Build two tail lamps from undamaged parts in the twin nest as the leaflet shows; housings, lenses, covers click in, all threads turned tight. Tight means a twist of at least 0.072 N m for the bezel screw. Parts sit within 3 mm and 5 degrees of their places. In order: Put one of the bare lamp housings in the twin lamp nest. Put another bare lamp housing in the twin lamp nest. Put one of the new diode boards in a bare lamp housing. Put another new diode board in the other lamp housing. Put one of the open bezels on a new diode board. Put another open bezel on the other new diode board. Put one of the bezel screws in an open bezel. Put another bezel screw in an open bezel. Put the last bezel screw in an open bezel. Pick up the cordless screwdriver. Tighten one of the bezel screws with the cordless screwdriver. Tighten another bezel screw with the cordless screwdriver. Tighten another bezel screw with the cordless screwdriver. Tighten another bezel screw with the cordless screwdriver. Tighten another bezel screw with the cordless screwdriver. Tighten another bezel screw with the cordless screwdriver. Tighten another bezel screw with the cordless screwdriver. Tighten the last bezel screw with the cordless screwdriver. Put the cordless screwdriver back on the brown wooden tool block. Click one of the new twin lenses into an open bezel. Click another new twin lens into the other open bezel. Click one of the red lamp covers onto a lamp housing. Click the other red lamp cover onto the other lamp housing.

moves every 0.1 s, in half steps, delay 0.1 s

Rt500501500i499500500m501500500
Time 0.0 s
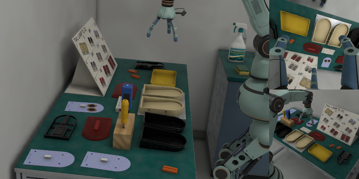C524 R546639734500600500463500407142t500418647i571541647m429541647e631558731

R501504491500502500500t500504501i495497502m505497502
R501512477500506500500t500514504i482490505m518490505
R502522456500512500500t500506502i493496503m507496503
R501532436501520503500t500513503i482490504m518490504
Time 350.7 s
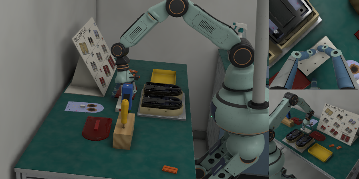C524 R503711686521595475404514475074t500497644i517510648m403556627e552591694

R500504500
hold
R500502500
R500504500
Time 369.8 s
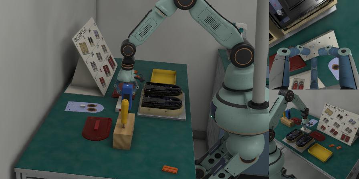C524 R501708690501600500411501455024t500480633i517510632m483510632e559581688

hold
hold
hold
R502500501500506500500
R501502503500514500500
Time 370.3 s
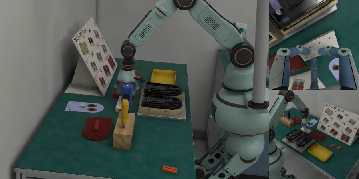C524 R501708690501600500411501455024t500480633i517510632m483510632e559581688

R501504503500520500500
R502510504500524500500
R502516504500518500500
R502522501500508500500
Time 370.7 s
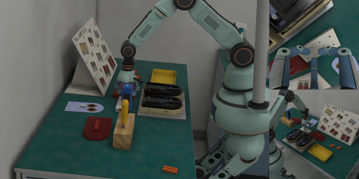C524 R501710691501600500405501469024t500480633i517510632m483510632e558582689

R500524500
R500524500
R500520500
R500514500
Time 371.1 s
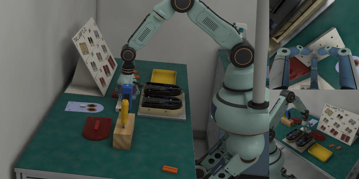C524 R501715691501600500404501471024t500480633i517510632m483510632e556585689

hold
hold
Rt500505500i496498500m504497500
hold
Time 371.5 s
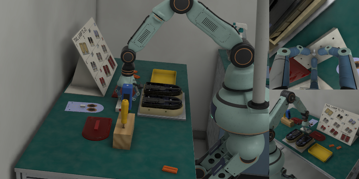C524 R501716691501600500404501471022t500481632i517510632m484510632e555585689

Rt500505500i496498500
Rt500504500i496498500m504498500
Rt500504500i496498500m504498500
Rt500504500i496498500
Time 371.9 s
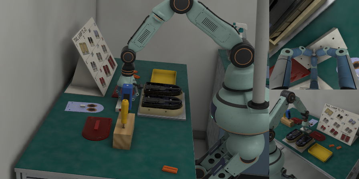C524 R501716691501600500404501471010t500487632i512507632m489507632e555585689

Rt500504500i496497500m504498500
Rt500504500i496497500m504498500
Rt500502500i499499500
Rt500501499i498499498m502499498
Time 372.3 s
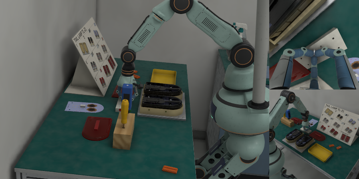C524 R501716691501600500404501471004t500491633i509505633m491505633e555585689

Rt500501498i497498497m503498497
hold
hold
Ri498499499
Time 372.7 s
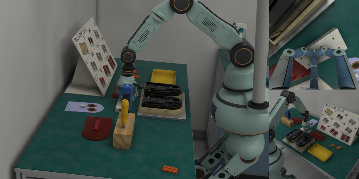C524 R501716691501600500404501471003t500490632i509505632m492505632e555585689

hold
hold
R500492500
R500486500
R500482500
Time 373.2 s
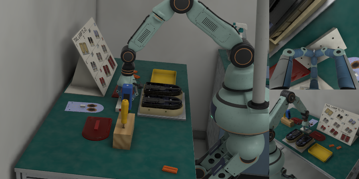C524 R501715691501600500404501471004t500490632i509505632m492505632e556584689

R500482500
R500480500m502499498
R500482500
hold
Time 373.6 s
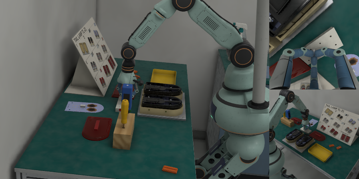C524 R501711691501600500404501471004t500490632i509505632m491505632e558582689

Ri497500499
hold
hold
R498500499500494500500
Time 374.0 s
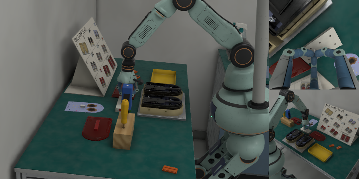C524 R501710691501600500404501471004t500490632i508505632m491505632e558582689

R497500501500484500500
R496500502500470500500
R495502504500460500500
R494502506500450500500
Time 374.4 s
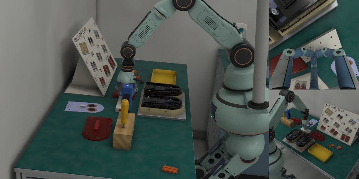C524 R500710691501600500412501452004t500490632i508505632m491505632e558582689

R492502505500444500500
R492502505500442500500
R492502505500440500500
R492502505502440501500
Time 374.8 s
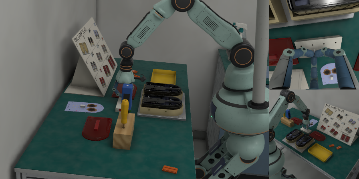C524 R499711692501600500441500419004t500490632i508505632m491505632e557583689

R492502505502440501500
R491502506500440500500
R491502506500442500500i498499498
R492504505500440500500
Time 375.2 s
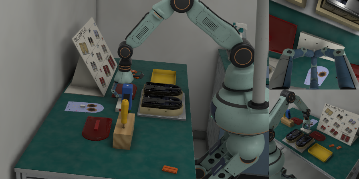C524 R497711693500600500482500402004t500490632i508505632m491505632e556585690

R492504505500440500500
R493502507500440500500
R494502506500440500500
R492502505500440500500
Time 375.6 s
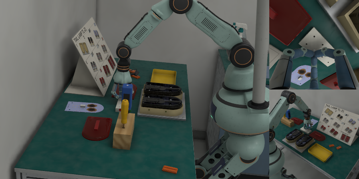C524 R495712694500600500528500404003t500490632i508505631m491505631e555586690

R492502505500442500500m502498499
R491502506500442500500
R494502506500444500500
R495502504500454500500
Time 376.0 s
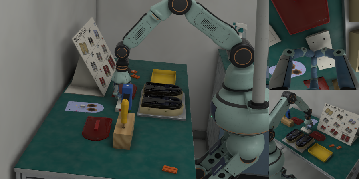C524 R494712696501600500566500425003t500490632i508505631m491504632e554587691

R496502502500464500500m503499498
R496502502500474500500
R497500501500484500500
R499500502499492502500
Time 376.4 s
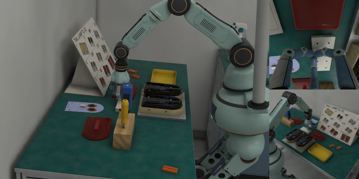C524 R493713696501600500580499440003t500490632i508505631m491505632e554588691

R500500500499496502500
Ri499499499
hold
hold
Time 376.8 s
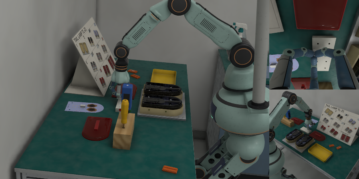C524 R493713696500600500581500442004t500490632i508505631m491505632e554588691

R500504500
R500508500i498499499
R498512499
R498510499
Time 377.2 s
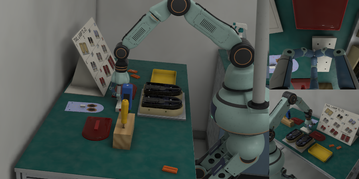C524 R493714696500600500581500442004t500490632i508505631m491505632e553589691

R500508500
R500506500
hold
hold
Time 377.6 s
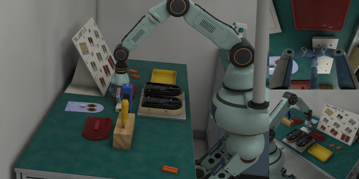C524 R493716696500600500581500442004t500490632i508505631m491505632e553590691

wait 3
Rt500501500i499500500m501499499
Rt500501500i499500500m501500500
Rt500498500i502501500m498501500
Rt500495500i504502500m496502500
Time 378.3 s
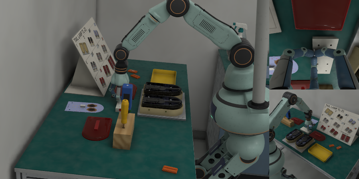C524 R493716696500600500581500442004t500490632i509505632m491505632e553590691

Rt500491500i507504500m493504500
Ri507504500
Ri505503501
Rt500498501
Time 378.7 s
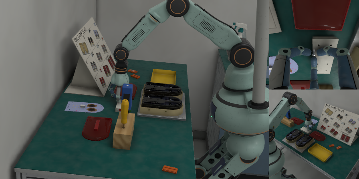C524 R493716696500600500581500442020t500482632i516509632m484509632e553590691

hold
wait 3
R500492500
R500482500
R500476500
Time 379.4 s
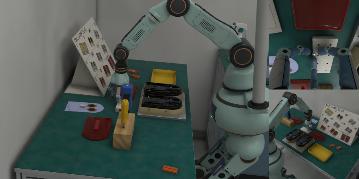C524 R493714696500600500581500442022t500481633i516509633m484509632e553588691

R500474500
R500478500
R500482500501500498500
R500488500
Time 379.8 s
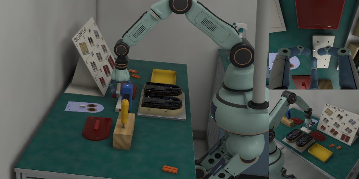C524 R493709696500600500581500442022t500481633i516509633m484509632e555586691

hold
hold
R500500500
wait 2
R490480493502520489500
R479462489503542481500
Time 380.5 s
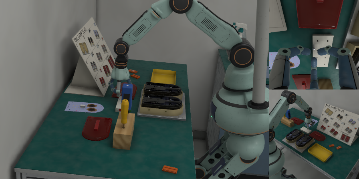C524 R493708696502600500580499440022t500481633i516509633m484509632e555586690

R482472495501562484500
R492492505500578493500
R501500510498588499500
R501500510500596500500
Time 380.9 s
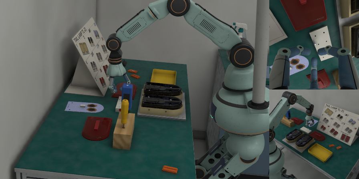C524 R490703695510599497540493409022t500481633i516509633m484509632e553588692

R502500508500602500500
R503500509500602500500
R506500509500602500500
R507500507500602500500
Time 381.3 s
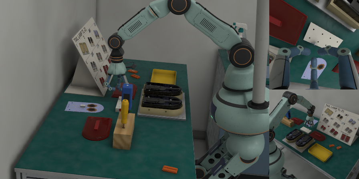C524 R490703697506599491466494406022t500481633i516509633m484509632e555586694

R508498505500602500500
R509500504500600500500
R511500502500602500500
R510500499499602502500
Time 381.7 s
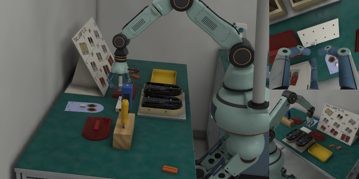C524 R492703698498599490410494456022t500481633i516509633m484509632e558582695

R509500497500600500500
R509498497500602500500
R508500495500600500500
R507500493500592500500
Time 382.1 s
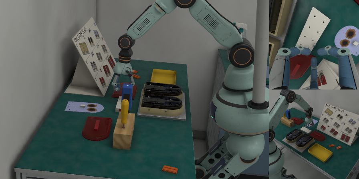C524 R494703698492599494405494530022t500481633i516509633m484509632e561579693

R504500493500580500500
R502500494500568500500
R503500495500550500500
R502500497500532500500
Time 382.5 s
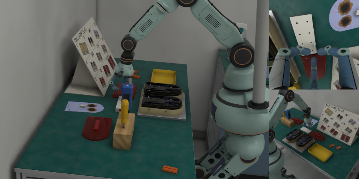C524 R495703696490599500436494576022t500481633i516509633m484509632e562578691

R501500498500516500500
hold
hold
R500500500500500500500m500501501
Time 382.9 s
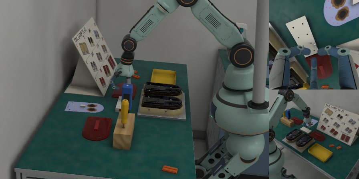C524 R495703696490599501444493583022t500481633i516509633m484509632e562578691

Rt500493506i506504506m493504507
Rt500477514i523513515m477514516
Rt500454516i539523516m461523516
Rt500449508i546527508m454527508
Rt500461501i535520500m465520500
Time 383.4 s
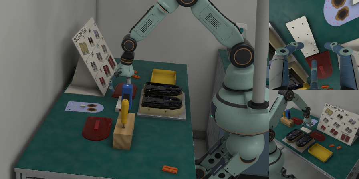C524 R495703696490599501444493583103t500440650i551530650m449530650e562578691

Rt500478496m480511496
Rt500491498
hold
hold
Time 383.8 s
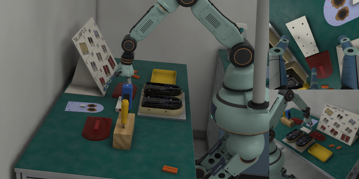C524 R495703696490599501444493583142t500418647i570541647m429541647e562578691

Rt500506500i496498499m494504496
Rt500515503i488493503m482510489
Rt500538508i474485506m477513484
Rt500539505i474485504m479512483
Rt500539501i474485501
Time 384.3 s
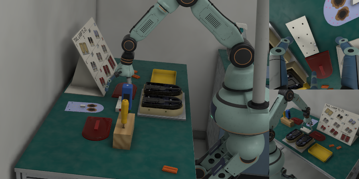C524 R495703696490599501444493583133t500442653i554531651m411551635e562578691

Rt500538495i477487499
Rt500535491i481489496
Rt500525492i486492496
Rt500512495
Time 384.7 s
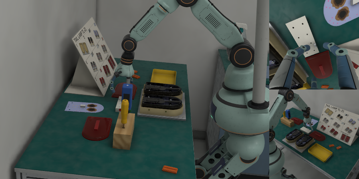C524 R495703696490599501444493583086t500489648i527516649m404555628e562578691

Ri496498498
hold
hold
R500502500505500496500t500499500m499501499
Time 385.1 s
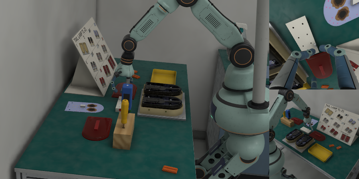C524 R495703696490599501444493583077t500496645i522513647m404555628e562578691

R498504499510500492500
R498506496514500493500
R499506497517498489500
R499506497520498487500m499500499
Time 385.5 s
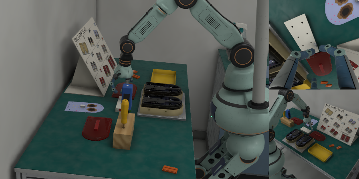C524 R495704696496599511443489582079t500495645i522513647m403556627e559580688

R497506498523498486500
R496506495525498483500
R497506493529498481500m499501499
R497506493532498480500
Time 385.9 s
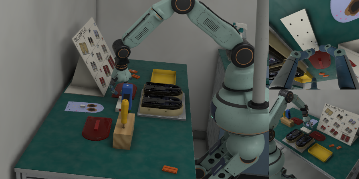C524 R495705696508595529440481578079t500495645i521513647m403556627e554587682

R496508495533498479500
R498512496533498479500
R499512494531498482500
R499512494528496483500
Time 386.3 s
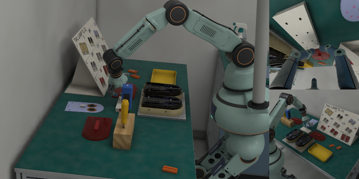C524 R495707695521584551436473571080t500495645i521513647m402557626e548599674

R499510494525496483500
R498508496521498485500
R498506496518500490500
R498504499515500491500
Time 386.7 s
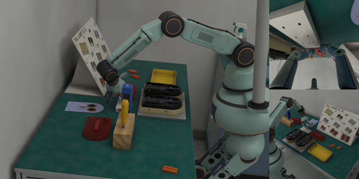C524 R494708695528571564431469565080t500495645i521513647m402557626e544610669

R501504498513498492500
R501506498
R500508500
R500510500
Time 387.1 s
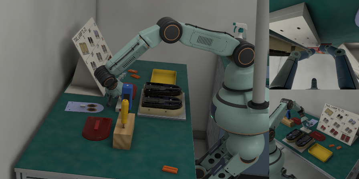C524 R495709695530567568430468563080t500495645i521513647m402557626e543614668

R500510500
R500506500
R500504500
hold
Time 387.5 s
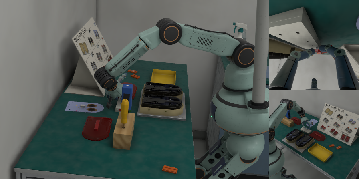C524 R495711695530567568430468563080t500495645i521513647m402557626e543615668

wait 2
R499502502
R499504502
R497506501
R498506499
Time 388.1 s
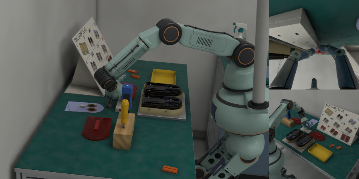C524 R494711695530567568430468563080t500495645i521513647m402557626e542616668

R500504500
hold
hold
R500502500
R498504499
